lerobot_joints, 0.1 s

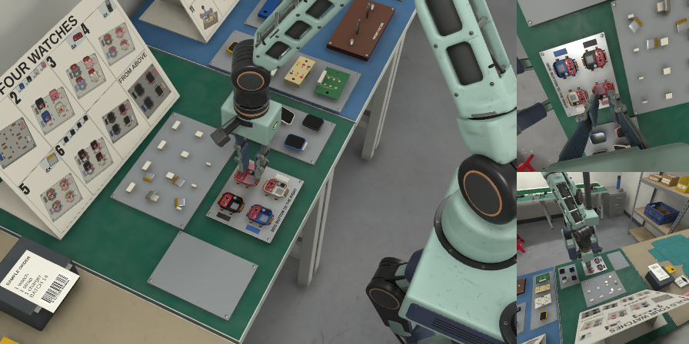R joints 32 40 31 115 -36 34 -65, 467 -43 46, 1 0 -100, 100 -1 1, 21. Torso joints 367. Base. Camera 114 636 1114, 26 -51 -82, -90 -44 0
{"j1.pos": 31.6, "j2.pos": 40.0, "j3.pos": 31.3, "j4.pos": 115.4, "j5.pos": -36.1, "j6.pos": 34.0, "j7.pos": -65.1, "grip.pos": 15, "t1.pos": 367.0, "forward.pos": 0.0, "left.pos": 0.0, "turn_left.pos": 0.0}

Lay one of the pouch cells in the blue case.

{"j1.pos": 28.6, "j2.pos": 39.5, "j3.pos": 30.3, "j4.pos": 112.5, "j5.pos": -32.5, "j6.pos": 36.2, "j7.pos": -58.2, "grip.pos": 20, "t1.pos": 367.0, "forward.pos": -0.2, "left.pos": 0.0, "turn_left.pos": 0.0}
